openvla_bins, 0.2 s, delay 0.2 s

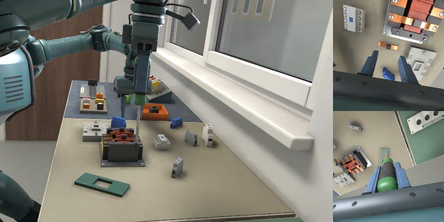R -51 -56 602, -12 95 30, 2 30 -95, 29. L -115 10 965, -11 95 30, -97 -3 -26, 45. Base. Camera 402, 12 -95 -29

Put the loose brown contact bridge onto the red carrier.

128 128 128 128 128 128 0 127 132 129 127 128 129 105 128 128 128
